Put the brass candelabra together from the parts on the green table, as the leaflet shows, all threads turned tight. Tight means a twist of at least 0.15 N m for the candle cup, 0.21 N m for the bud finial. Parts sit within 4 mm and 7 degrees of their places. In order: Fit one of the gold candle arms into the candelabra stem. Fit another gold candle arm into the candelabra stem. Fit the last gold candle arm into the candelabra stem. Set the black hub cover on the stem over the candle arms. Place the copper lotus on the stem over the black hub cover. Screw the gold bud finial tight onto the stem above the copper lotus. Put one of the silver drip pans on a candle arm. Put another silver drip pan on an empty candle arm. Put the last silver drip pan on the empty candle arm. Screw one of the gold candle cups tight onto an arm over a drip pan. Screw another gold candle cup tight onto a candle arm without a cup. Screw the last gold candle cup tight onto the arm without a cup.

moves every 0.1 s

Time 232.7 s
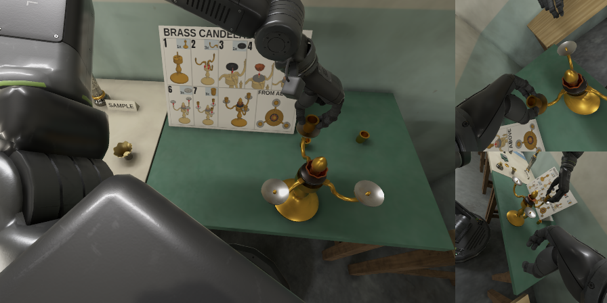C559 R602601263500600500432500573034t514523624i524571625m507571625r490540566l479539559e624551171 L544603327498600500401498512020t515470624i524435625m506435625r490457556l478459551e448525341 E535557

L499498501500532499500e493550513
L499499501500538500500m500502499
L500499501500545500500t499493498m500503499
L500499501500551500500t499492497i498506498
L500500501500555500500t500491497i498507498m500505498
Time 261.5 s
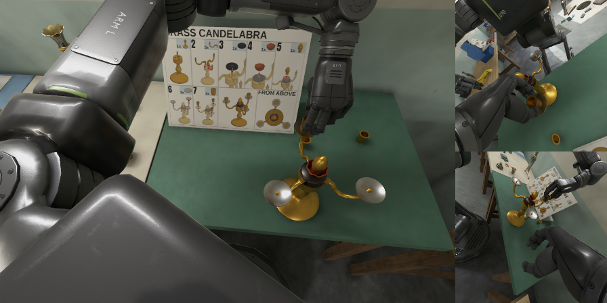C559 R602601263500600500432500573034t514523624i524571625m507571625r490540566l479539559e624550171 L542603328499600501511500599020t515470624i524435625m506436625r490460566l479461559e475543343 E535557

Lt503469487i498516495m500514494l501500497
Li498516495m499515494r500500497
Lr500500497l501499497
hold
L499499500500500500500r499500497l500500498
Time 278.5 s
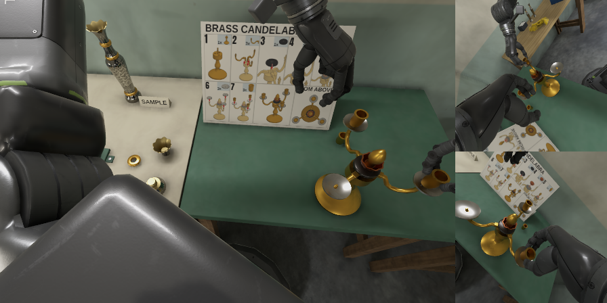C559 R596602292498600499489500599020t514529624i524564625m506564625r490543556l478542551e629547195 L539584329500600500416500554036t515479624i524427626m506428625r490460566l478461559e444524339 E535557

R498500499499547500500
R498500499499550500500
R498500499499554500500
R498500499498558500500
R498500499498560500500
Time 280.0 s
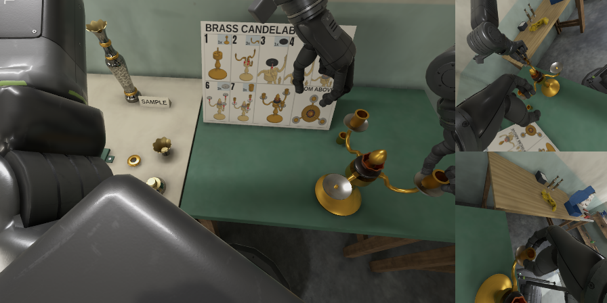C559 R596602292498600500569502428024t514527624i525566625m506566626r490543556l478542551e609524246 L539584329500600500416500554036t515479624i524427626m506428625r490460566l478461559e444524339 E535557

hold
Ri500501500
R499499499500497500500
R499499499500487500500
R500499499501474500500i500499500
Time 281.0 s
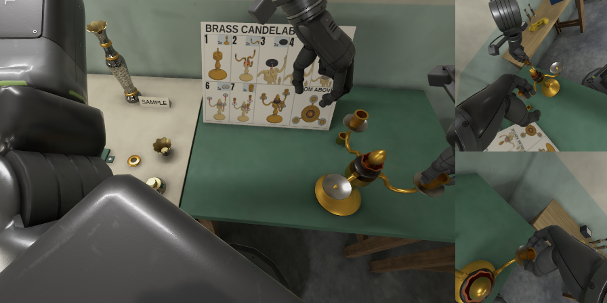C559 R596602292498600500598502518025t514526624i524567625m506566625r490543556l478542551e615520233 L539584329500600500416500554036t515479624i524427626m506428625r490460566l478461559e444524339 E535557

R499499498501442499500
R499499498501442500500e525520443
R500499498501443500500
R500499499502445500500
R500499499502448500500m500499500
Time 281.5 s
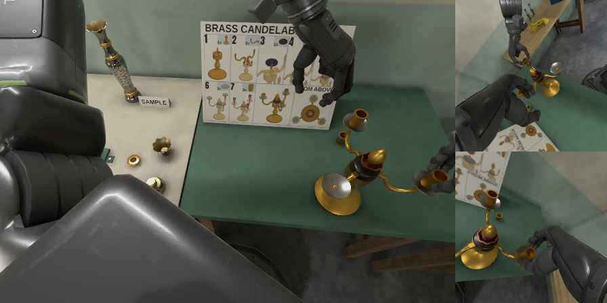C559 R596602292499600500542501591025t514526624i524567625m506567625r490543556l478542551e624527207 L539584329500600500416500554036t515479624i524427626m506428625r490460566l478461559e444524339 E535557

R500499499501454500500
R500499499501460500500e501503480
R499499500501463500500m500499500
R500498500501464500500i500499500e504515492
R499498500501464500500e508532495
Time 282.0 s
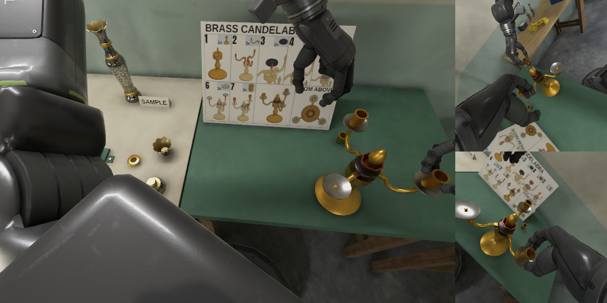C559 R596602292499600500478500598025t514526624i524566625m506566625r490543556l478542551e626531198 L539584329500600500416500554036t515479624i524427626m506428625r490460566l478461559e444524339 E535557

R500499499501463500500e509540499
R500500499501460500500e507539508 Le500498499
R500499499501454500500e504535519
R499500500501449500500m500501500 Le500501500
R498498500501444500500
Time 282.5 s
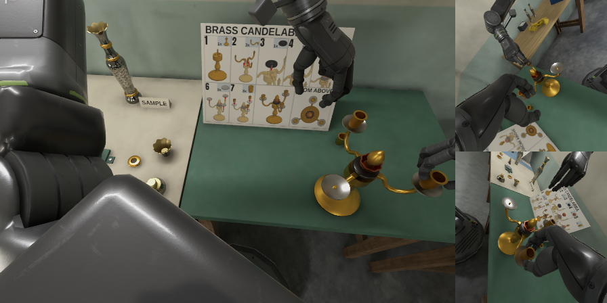C558 R596603292499600500418499557026t514526624i525567625m506567625r490543556l478542551e629549203 L539584329500600500416500554036t515479624i524427626m506428625r490460566l478461559e444523339 E535557

R498500500501442500500e495508550
R498497500501441500500
R499498500501441499500m500499500
R499500499501440499500e485497552
R499499500501441499500i500501500m500501500r500499504l501498502
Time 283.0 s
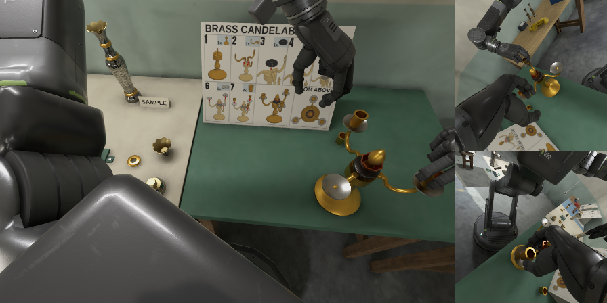C559 R596602292499600501407499463025t514526624i524566625m506566625r490543556l478542551e625551227 L539584329500600500416500554036t515479624i524427626m506428625r490460566l478461559e444523339 E535557

R499499500500441499500l501498503e480491545
R498498500500442499500t501503500i499497500m500496500r500498510l501498508e478481541
R499499499500442499500t501504500i499496500l500499507e479476533
R500499498500444499500t501504500i499498500m500495500
R500499499500454499500t500501500m500500499r500500501
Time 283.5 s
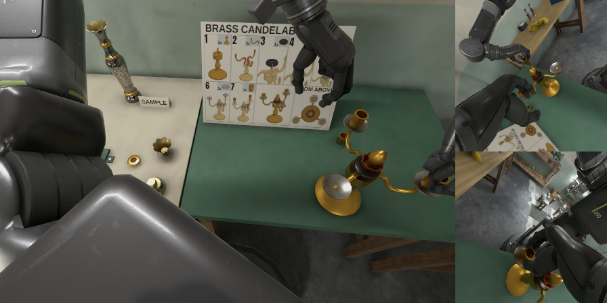C559 R596602292499600500476499403022t515527624i524566626m506563626r490540566l478539560e616544244 L539584328500600500416500554036t515479624i524427626m506428625r490460566l478461559e444524339 E535557

R500499499500470499500t500506499i500497499m500498499r500500499l500500499e493492508
R500499499500496499500t500509497i500495498m500497498r500500497l501500497
R501499499501520500500
R501499499500540500500i499494499m500496499r500500497l501501497
R501499499500551500500t500508498r500500497e513506480
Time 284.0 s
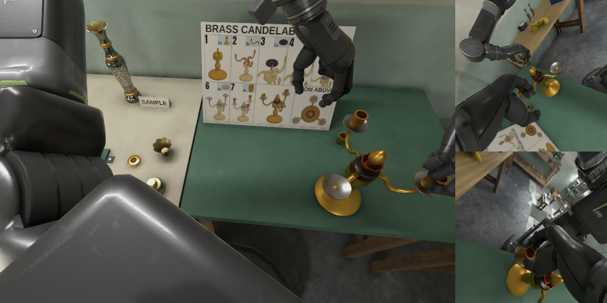C559 R596602292500600500460499408020t514529624i524565625m506564625r490540563l479539556e616544244 L539584329500600500416500554036t515479624i524427626m506428625r490460566l478461559e444524339 E535557

R500499498500557500500t501508499m500495499l501501498
R500499498500558500500t502510498r500500497l500500498e518501467
R500499498500558500500t503512497i499494498m500495498l500500498
R501499498500558500500t503513497m500495498r500501497l500500498e518499455
R500499498500558500500r500501497l500501498
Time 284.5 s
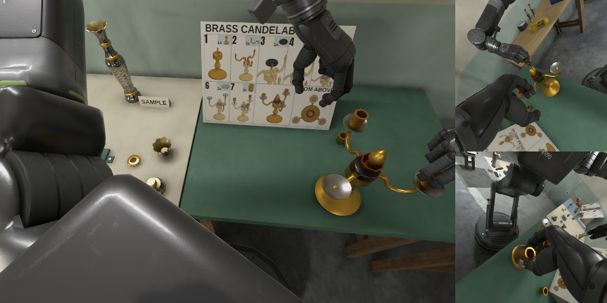C559 R596602292500600499402500481020t514529624i524564625m507563625r490541559l479540553e624545228 L539584328500600500416500554036t515479624i524427626m506428625r490460566l478461559e444523339 E535557

R500499498500557500500l500501498e513495449 Le501500500
R500499498500558500500r500501498
R500499498501557500500
R499499498501555500500e502487457
R499499498501551499500t504512497m499494498r499502499l500501499
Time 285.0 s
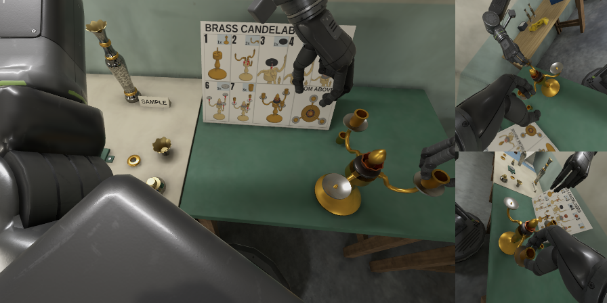C559 R596602292499600499427500568020t514529624i524565625m507563625r490542556l478541551e628541205 L539584329500600500416500554036t515479624i524427626m506428625r490460566l478461559e444523339 E535557

R498499498500545500500
R498499498500539500500
R498499498500535500500
R497499498500534499500e498490494
R497500498500535499500e501504498
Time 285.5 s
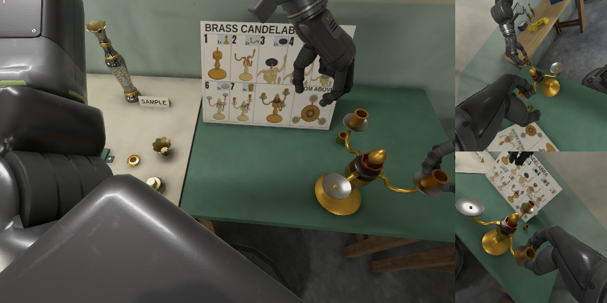C559 R596602292499600499483500599020t514529624i524565625m506563625r490543556l478542550e627534197 L539584329500600500416500554036t515479624i524427626m506428625r490460566l478461559e444523339 E535557

R497500498500536499500e503514503
R497500499500539499500e504521512
R497499499499546499500
R497499499499552499500
R497499500499555498500
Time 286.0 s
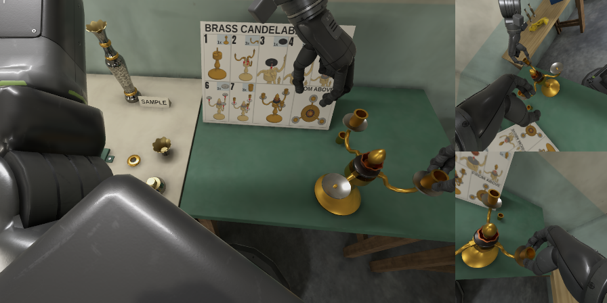C559 R596602292498600499547501588020t515530624i524565625m506563625r489543556l478542550e628539205 L539584329500600500416500554036t515479624i524427626m506428625r490460566l478461559e444523339 E535557

R497499500500557498500
R497500500500558498500e484490563
R498499500499558499500
R498499501499557499500e477488555
R498500501498557499500e472476549
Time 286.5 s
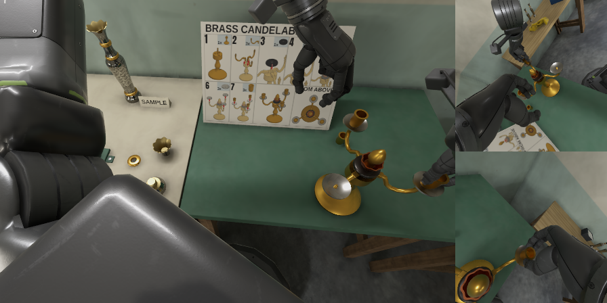C559 R596603292499600500600501503019t514529624i524565625m506563625r489543556l478542550e621535231 L539584329500600500416500554036t515479624i524427626m506428625r490460566l478461559e444523339 E535557

R498499501499557499500e467468544
R499499500499554499500t502507498i499496499m500496499e469473536
R499499500499544499500t500501500i500499500m500499500e476483526
R499499500499531499500t500499500i500501500m500501500
R499499500500516500500t500499500i500501500m500501500
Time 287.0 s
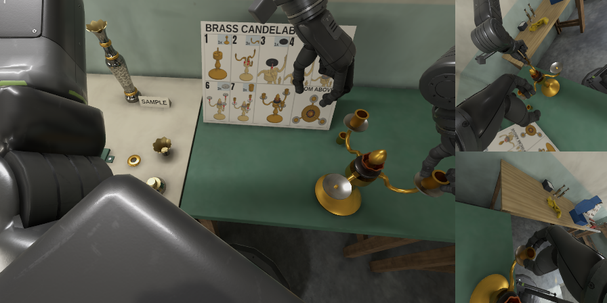C559 R596602292500600500576500435022t514528624i524566625m506565626r489543556l478542550e609525245 L539584329500600500416500554036t515479624i524427626m506428625r490460566l478461559e445523339 E535557

Rt501498500i500502500m500502500
hold
Rm500500499
R500499499500499500500t500499500
R500499499500491500500e499495498
R500499499500480500500
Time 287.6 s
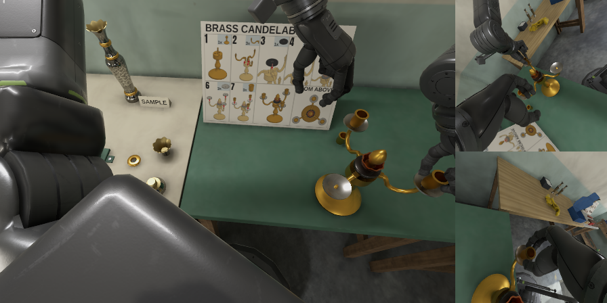C559 R595602292499600500577500437026t515526624i524568625m506567625r489543556l478542550e609525245 L539584329500600500416500554036t515479624i524427626m506428625r490460566l478461559e444523339 E535557

R500499498500465500500
R500499498500453500500
R500499498501445500500i500499500e515492469
R501499499501442500500
R500499498501442500500e520498455 L500499499
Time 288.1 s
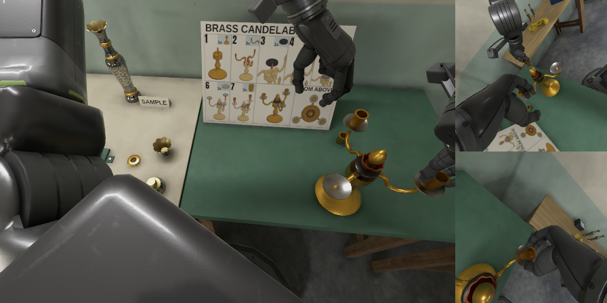C559 R596602292499600500600501508026t515526624i524567625m506567625r489543556l478542550e615521234 L539584329500600500416500554036t515479624i524427626m506428625r490460566l478461559e444523339 E535557

R500499498500443500500
R500499498500443500500
R500499499500442500500e523523440
R500499499501445500500
R500499499501449501500
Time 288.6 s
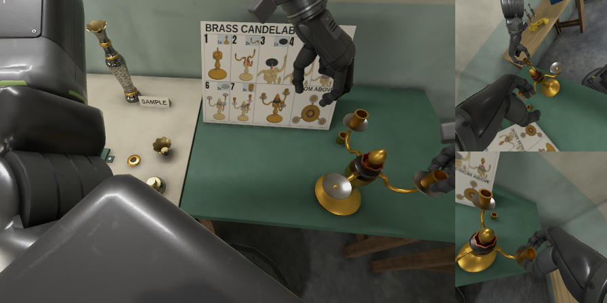C559 R596602292500600499551501586026t515526624i524567625m506567625r489543556l478542550e625528208 L539584329500600500416500554036t515479624i524427626m506428625r490460566l478461559e444523339 E535557

R500499499501454501500e504508467
R500499499501458501500m500500501
R500498499501462500500
R500498500501465500500m500499500e503512492
R499498501501465500500e506523496
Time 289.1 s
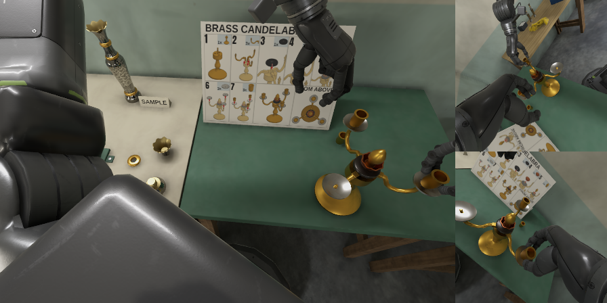C559 R596602292499600500485500599026t515526624i524567625m506567626r489543556l478542550e626531198 L539584329500600500416500554036t515479624i524427626m506428625r490460566l478461559e444523339 E535557

R499499500501464500500e508534499
R500499499500463500500m500501500r500499502l500499501
R500500499500459500500
R499500500500454500500r501497504l501498505
R498499500501448500500i499500500
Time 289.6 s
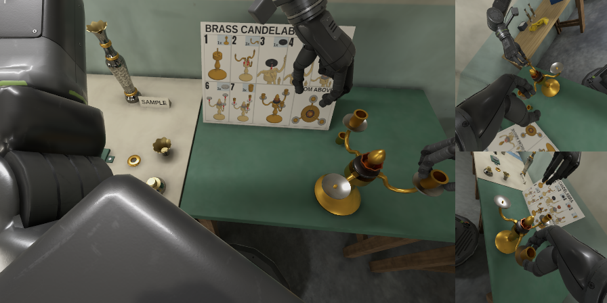C559 R596603292500600499428500569026t515526624i524567626m506567625r490542558l478540552e629544203 L539584329500600500416500554036t515479624i524427626m506428625r490460566l478461559e444524339 E535557

R499499500501444500500r500499503e497509543
R499499500501443500500r500500503l500500502
R499499500500442500500r500501503
R498499499500442500500r500500502l500500502e486501553
R499499499500442500500m501501500r500500502
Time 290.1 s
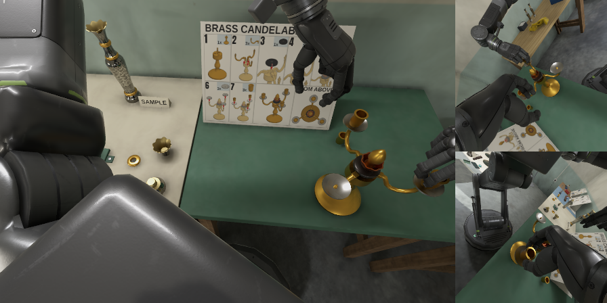C559 R596603292499600500402499482026t515526624i523567626m506567625r490541563l478540557e625547225 L539584329500600500416500554036t515479624i524427626m506428625r490460566l478461559e444523339 E535557

R499498500501443499500r500500502l500500502
R499499500500442499500i500499500m501499500r500500503l501499502e480496542
R499499500500442499500t500505500i500495500m500495500e479485536
R500499499500442499500i500495500e481482528
R500499498500449499500i500499500m500494500
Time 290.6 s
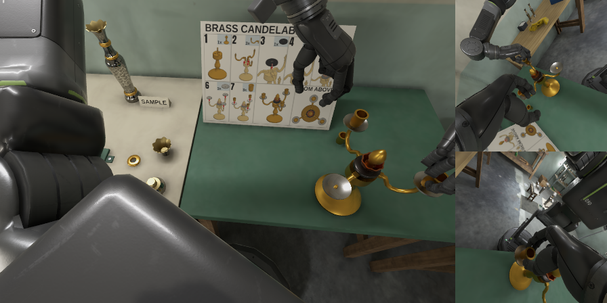C559 R596602292499600500459499409022t515528625i524566626m506565626r490541566l479539559e616543243 L539584329500600500416500554036t515479624i524427626m506428625r490460566l478461559e444523339 E535557

R500499499500459499500t500503499i500497499m500498499
R500499499500481499500t501508498i499495498m500497498r500500498l500501499
R500499499500505500500t501513496i499493498m500495497r500500497l501500497
R501499499500529500500t501513496i499492498l501500497e505503493
R501499499500545500500m499494498r500500497l501500497
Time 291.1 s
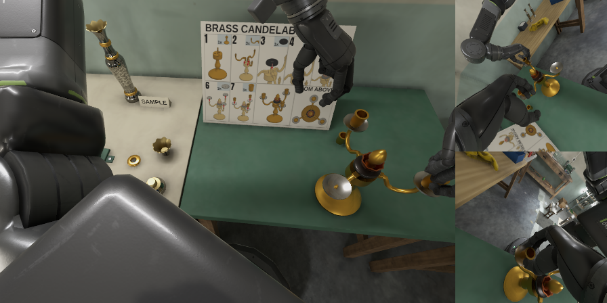C559 R596602292499600499477499403020t515529624i524565625m507564625r490541563l479539557e615543245 L539584329500600500416500554036t515479624i524427626m506428625r490460566l478461559e444523339 E535557

R501499499500554499500r500500497l500500497e514504477
R500499498500558500500t502512497e517501470
R500499498500558500500m500494498r500500497l500500498
R500499498500558500500
R500499498500558500500r499501497l500501498e518500452
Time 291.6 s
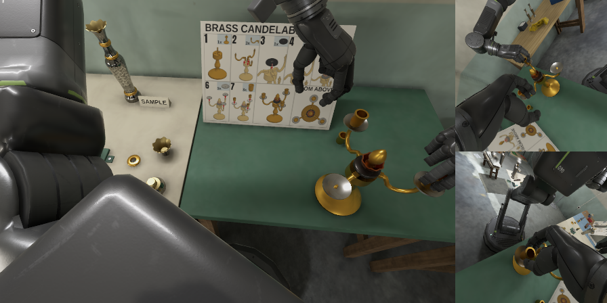C559 R596602292500600499408500460020t514529624i524564625m506564625r491540559l479539554e623544231 L539583328500600500416500554036t515479624i524427626m506428625r490460566l478461559e444523339 E535557

R500499498501558500500
R500499498501558500500e513493447
R500499498501557500500t503513497r500501498l500501499
R500499498500556500500
R500499498500554500500e501487459
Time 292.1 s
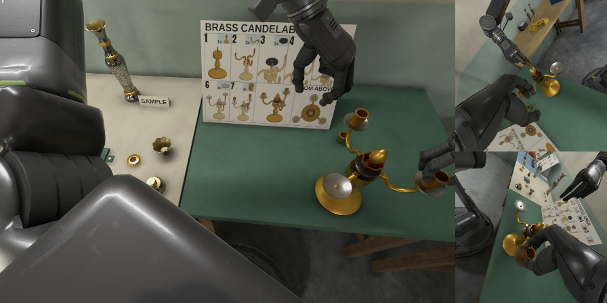C559 R596602292500600499415500553020t514529624i524564626m506564625r490542556l478541551e628541207 L539583329500600500416500554036t515479624i524427626m506428625r490460566l478461559e444523339 E535557

R499499498500549500500
R499499498501543499500
R499499499501537499500e495477487
R499499499500534499500e495480495
R498500498499534500500e498491497
